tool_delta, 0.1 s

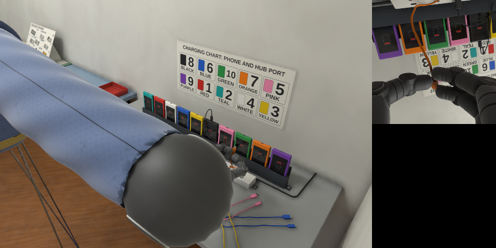R 169 613 753, 50 10 86, -82 -24 51, 1, tips 0 -14 160, 15 5 160, -15 13 160. Base. Camera 1661, 0 54 84, 100 -1 0

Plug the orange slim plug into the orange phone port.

R492493514501493549499t500512492i500493496m500491496 B500500500
